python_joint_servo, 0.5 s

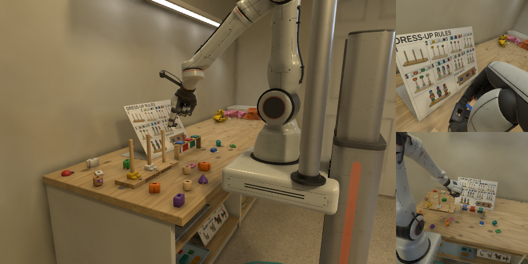R joints 3 -6 137 -77 32 118, 561 -103 207, 35 10 -93, 42 -91 6, 21, tips 22 37 177, 21 95 178, 9 64 89, -14 61 79, -31 59 72. Torso joints 491. Base. Camera -113 870 415, 47 -86 -21, -88 -48 0
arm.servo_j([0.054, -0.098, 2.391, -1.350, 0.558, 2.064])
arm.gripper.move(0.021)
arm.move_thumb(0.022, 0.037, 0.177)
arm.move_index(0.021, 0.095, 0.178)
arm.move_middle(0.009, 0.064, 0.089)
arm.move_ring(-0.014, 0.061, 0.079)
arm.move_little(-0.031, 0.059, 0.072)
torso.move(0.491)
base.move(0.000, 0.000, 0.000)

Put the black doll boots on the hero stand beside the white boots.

arm.servo_j([-0.185, 0.049, 2.188, -1.227, 1.069, 2.154])
arm.gripper.move(0.006)
arm.move_thumb(0.023, 0.048, 0.174)
arm.move_index(0.023, 0.083, 0.175)
arm.move_little(-0.030, 0.059, 0.073)
